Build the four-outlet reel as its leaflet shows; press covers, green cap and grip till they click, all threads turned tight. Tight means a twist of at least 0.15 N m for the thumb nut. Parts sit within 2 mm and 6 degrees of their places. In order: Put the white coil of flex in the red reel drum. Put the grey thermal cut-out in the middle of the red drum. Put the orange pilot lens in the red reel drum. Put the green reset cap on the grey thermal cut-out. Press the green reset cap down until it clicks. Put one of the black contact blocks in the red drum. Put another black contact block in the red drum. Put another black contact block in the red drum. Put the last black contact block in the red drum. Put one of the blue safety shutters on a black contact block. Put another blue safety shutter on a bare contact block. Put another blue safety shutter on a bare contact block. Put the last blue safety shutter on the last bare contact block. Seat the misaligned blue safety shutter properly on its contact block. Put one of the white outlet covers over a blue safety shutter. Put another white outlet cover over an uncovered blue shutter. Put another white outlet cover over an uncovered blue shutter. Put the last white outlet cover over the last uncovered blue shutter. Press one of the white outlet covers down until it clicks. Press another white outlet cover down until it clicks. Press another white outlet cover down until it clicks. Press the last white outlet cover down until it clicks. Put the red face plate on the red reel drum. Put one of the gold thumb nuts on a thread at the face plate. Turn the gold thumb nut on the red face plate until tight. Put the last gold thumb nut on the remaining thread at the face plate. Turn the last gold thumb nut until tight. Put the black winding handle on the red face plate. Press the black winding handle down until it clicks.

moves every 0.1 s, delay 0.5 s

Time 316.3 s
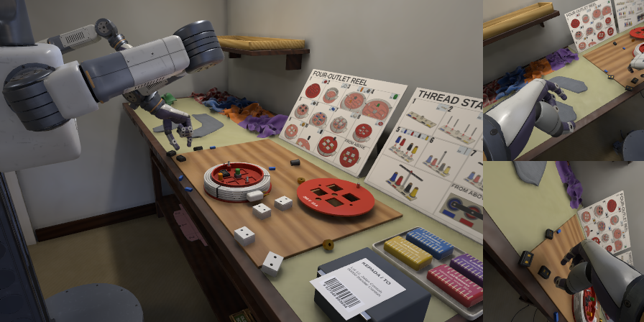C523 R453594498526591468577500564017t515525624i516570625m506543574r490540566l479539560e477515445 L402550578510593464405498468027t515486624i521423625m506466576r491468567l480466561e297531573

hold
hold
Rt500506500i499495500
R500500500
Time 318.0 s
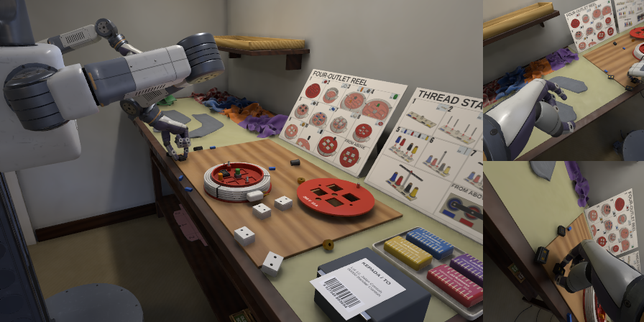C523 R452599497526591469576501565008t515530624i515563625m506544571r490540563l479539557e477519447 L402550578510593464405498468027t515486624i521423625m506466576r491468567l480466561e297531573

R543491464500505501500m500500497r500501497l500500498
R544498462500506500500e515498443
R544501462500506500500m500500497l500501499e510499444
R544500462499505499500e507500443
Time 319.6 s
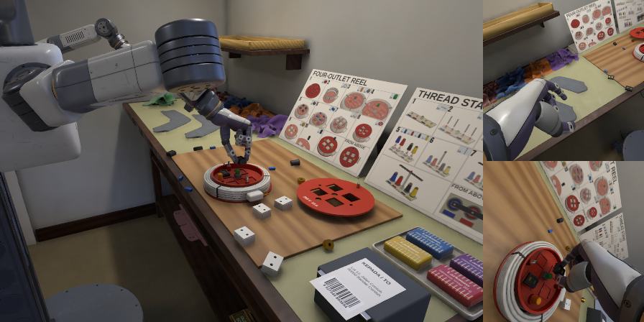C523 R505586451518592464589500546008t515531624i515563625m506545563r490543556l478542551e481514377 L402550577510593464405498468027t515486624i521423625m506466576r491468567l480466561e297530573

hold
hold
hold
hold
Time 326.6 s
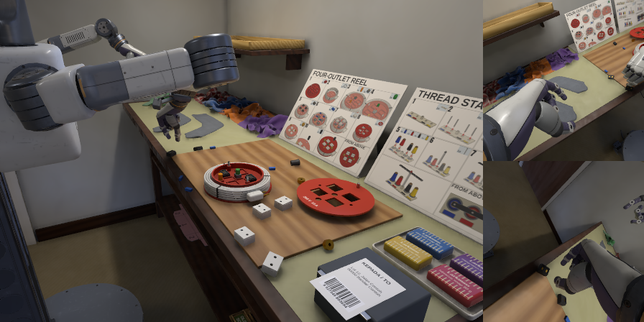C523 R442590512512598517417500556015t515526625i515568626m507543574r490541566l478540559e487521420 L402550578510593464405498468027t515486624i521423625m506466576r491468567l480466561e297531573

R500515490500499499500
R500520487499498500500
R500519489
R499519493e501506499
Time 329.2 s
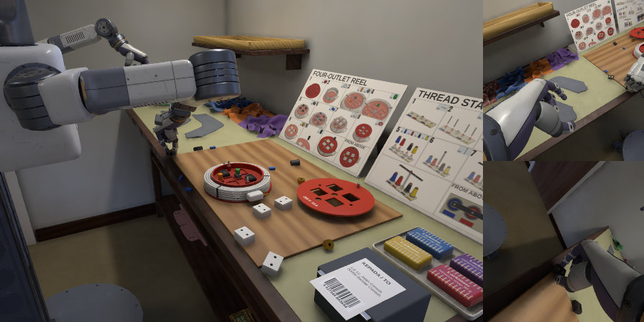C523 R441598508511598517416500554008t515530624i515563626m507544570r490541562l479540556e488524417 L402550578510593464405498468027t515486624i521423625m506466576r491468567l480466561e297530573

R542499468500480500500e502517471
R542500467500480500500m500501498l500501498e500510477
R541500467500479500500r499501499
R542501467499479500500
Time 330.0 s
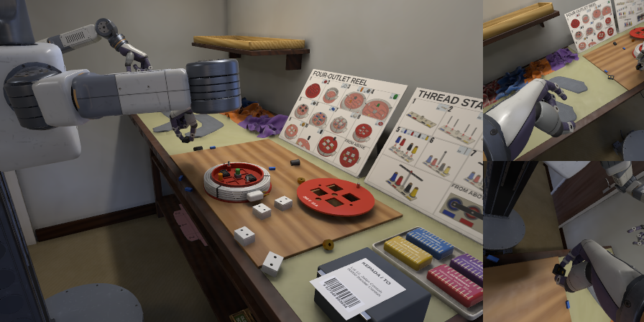C523 R462584492505598521402500522008t515530625i516562625m507544564r491541557l478541551e489528399 L402550577510593464405498468027t515486624i521423625m506466576r491468567l480466561e297530573

R542501468499479500500
R543502468499480499500
R539505470499481499500
R533511475499484499500
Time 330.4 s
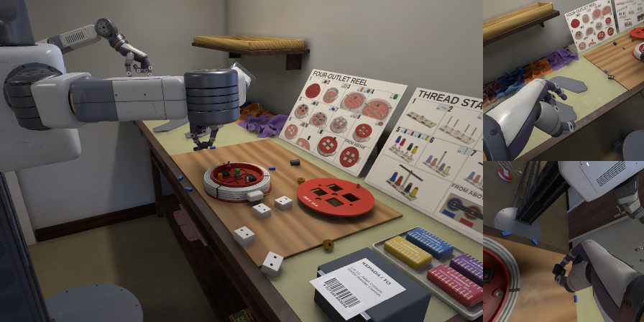C523 R478584479499598522400500494009t515530625i516562625m507545564r490542556l478541551e488530395 L402550578510593464405498468027t515486624i521423625m506466576r491468567l480466561e297531573

R523518483499489499500e501503506
R512523492499494499500
R504519498
R500511500
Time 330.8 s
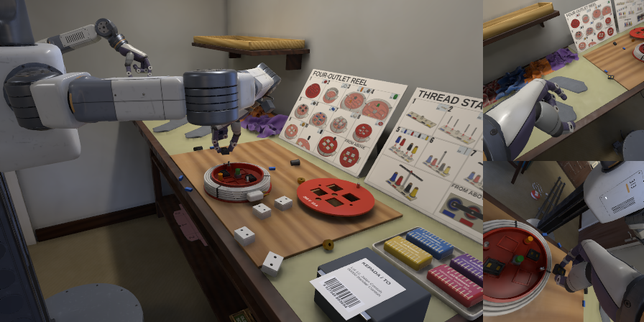C523 R494584466493598521405500467009t515530625i516562625m507545563r490542556l478541551e488531395 L402550578510593464405498468027t515486624i521423625m506466576r491468567l480466561e297530573

hold
hold
hold
hold
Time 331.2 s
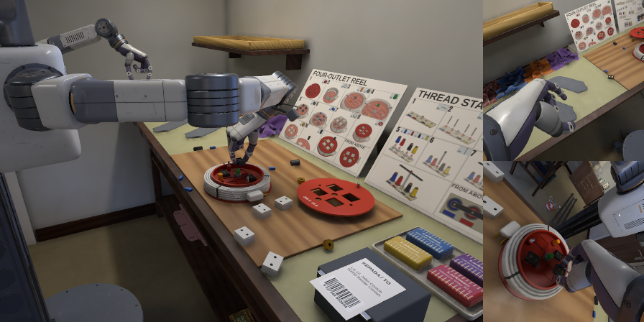C523 R501591460490598519411500455009t515530625i516562625m507545563r490542556l478541551e489534396 L402550578510593464405498468027t515486624i521423625m506466576r491468567l480466561e297531573

R500502500498501493500
R500504499496501487500
R499504499497501488500
hold
R500502500
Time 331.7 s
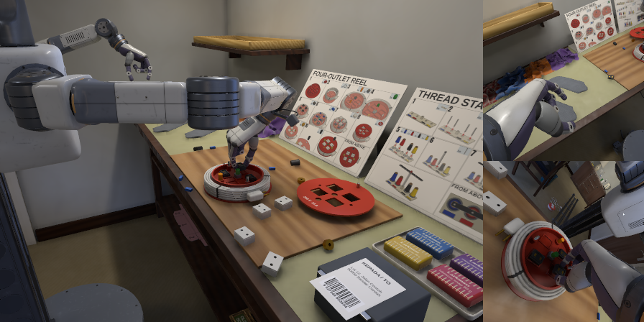C523 R501592460491598519411500455009t515530625i516562625m507545563r490542556l478541551e489534397 L402550578510593464405498468027t515486624i521423625m506466576r491468567l480466561e297531573

R500502500
R498502501
R497501501
hold
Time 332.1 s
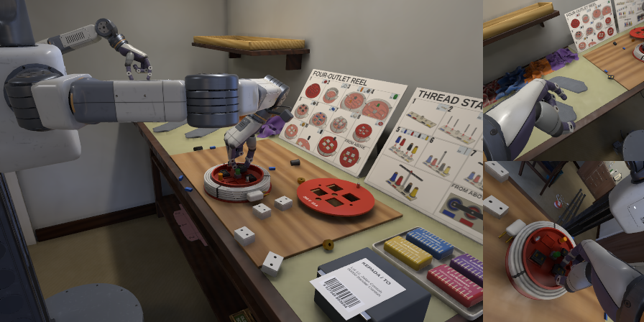C523 R502594460503599516411510456009t515530625i516562625m507545563r490542556l478541551e488532395 L402550578510593464405498468027t515486624i521423625m506466576r491468567l480466561e297531573

R499501500
R501502500501500504500
R502502499502500507500
R503502499502500509500t502511497i501492498m500500499r500501499
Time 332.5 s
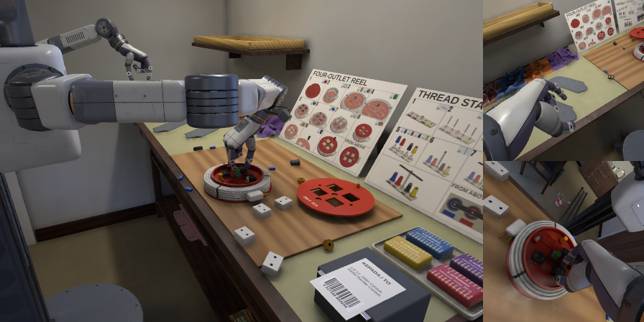C523 R501594460504599516411510456009t515530625i516562625m507545563r490542556l478541551e488533395 L402550578510593464405498468027t515486624i521423625m506466576r491468567l480466561e297531573

R503501499502500509500
R502501500501500506500
hold
hold
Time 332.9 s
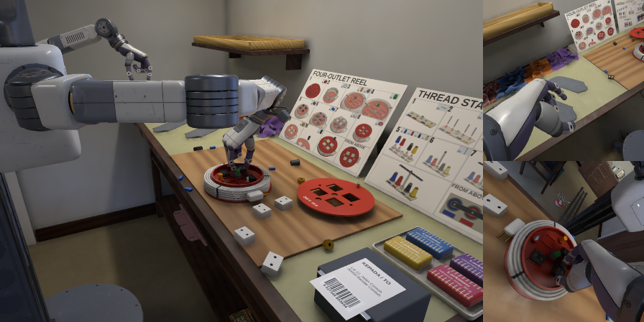C523 R501595460501599516411508456009t515529625i516562625m507545563r490542556l478541551e488534395 L402550578510593464405498468027t515486624i521423625m506466576r491468567l480466561e297531573

hold
Rt501505499i500495499
Rt500501500i500500501
Rt500498500i500502500
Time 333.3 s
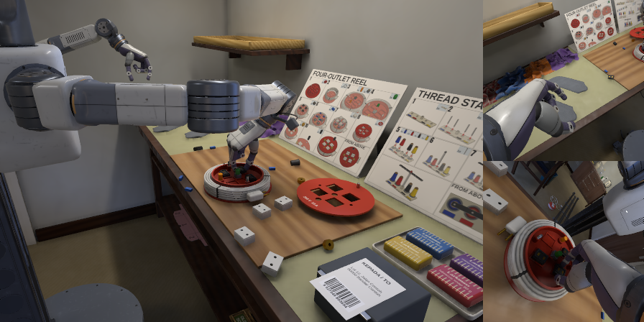C523 R502595460491598518410500456008t516530624i516562626m507545563r490543556l478541551e489535397 L402550578510593464405498468027t515486624i521423625m506466576r491468567l480466561e297531573

Rt500496500i500504500
Rt500496500i500504499
hold
Rt500499500m500499505r500499504l500500503
Rm500498507r500499503l500499503
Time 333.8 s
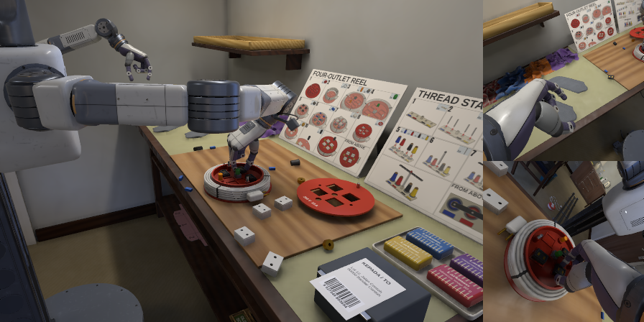C523 R502595460491598518410500456010t516529625i516563626m507545563r490543556l478541551e489535397 L402550578510593464405498468027t515486624i521423625m506466576r491468567l480466561e297531573

R500495500m499499509r500498507l501498506
R500487500m499500506r500499504l500499504
R499478503500501500500m499501504l500500503e500488501
R495472509499503500500i499500500m500500502r500500502l500500502
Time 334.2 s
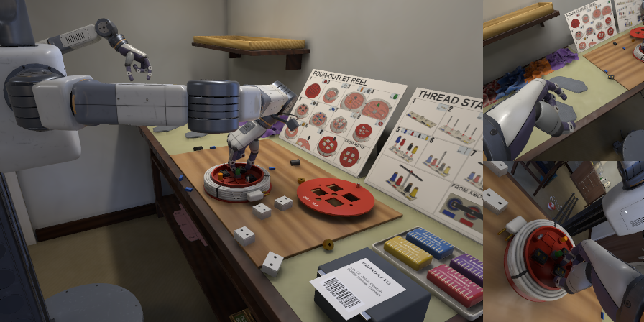C523 R502595460491598518410500456016t515525625i516567625m507545563r490543556l478541551e489535397 L402550578510593464405498468027t515486624i521423625m506466576r491468567l480466561e297531573

R488474520498507499500m500500502r500500502
R480484533498513497500r500500502
R474494543498517496500r500500502l501500501e501493517
R471499547498519496500
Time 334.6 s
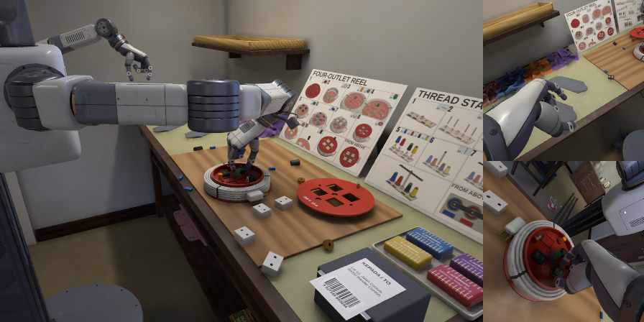C523 R502592460491598518410500456015t515525625i516568625m506543572r490541562l478540557e489534396 L402550578510593464405498468027t515486624i521423625m506466576r491468567l480466561e297530573

R471500549497520496500
R471500549497520496500r500500501l500499501e500497527
R471500549498520496500e499494529
R471500549498519496500e497492529
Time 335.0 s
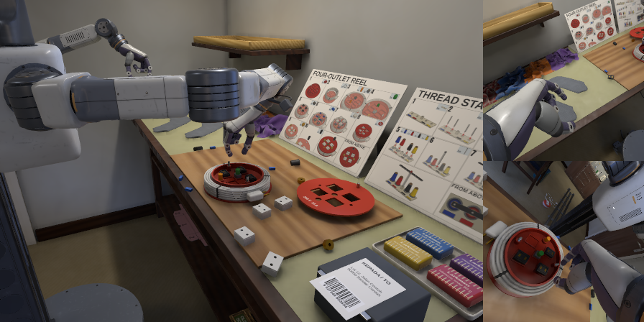C523 R497584469496598517406502467015t515525625i515568626m506543574r490541564l478540558e489530401 L402550578510593464405498468027t515486624i521423625m506466576r491468567l480466561e297530573

R471500549498519496500e496494533
R471500549498519496500e494491534
R472501549498520496500e492490535
R472503548498520496500e490491537
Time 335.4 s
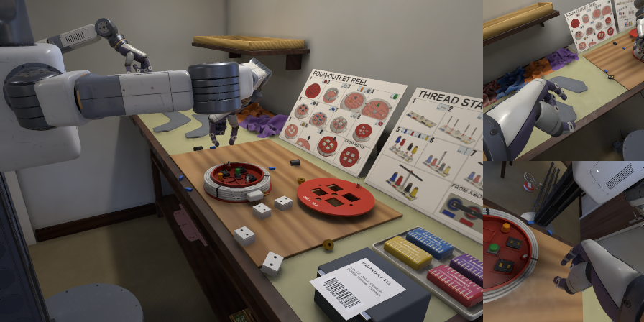C523 R486584488505599512400506493015t515525625i515568626m506543574r490541566l479539559e489528411 L402550578510593464405498468027t515486624i521423625m506466576r491468567l480466561e297530573

R474505546498518496500e488493538
R476511541498516497500e488498535
R481513534498514498500e488499532
R486512525498511499500e490501525
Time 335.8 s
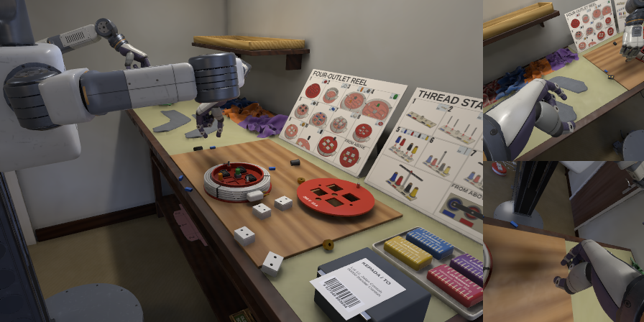C523 R475584506513599506402512518015t515525625i515568626m506543574r490541566l478539560e487525425 L402550578510593464405498468027t515486624i521423625m506466576r491468567l480466561e297530573

R491508516499507499500
hold
hold
hold
